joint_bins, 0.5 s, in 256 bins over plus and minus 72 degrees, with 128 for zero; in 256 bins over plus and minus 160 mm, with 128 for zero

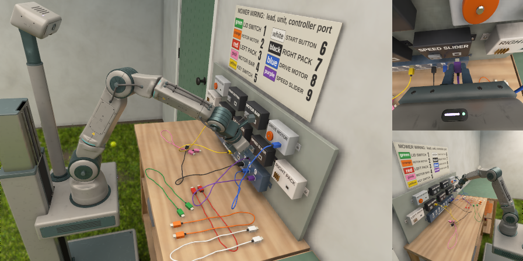R joints 4 21 -26 90 43 38 -53, 674 -201 1021, 67 0 -74, 1 -100 1, 17. Torso joints 374. Base. Camera 198 -908 1562, 29 83 -48, 95 -29 7

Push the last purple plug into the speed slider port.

128 130 129 126 129 128 128 0 128 128 128 128
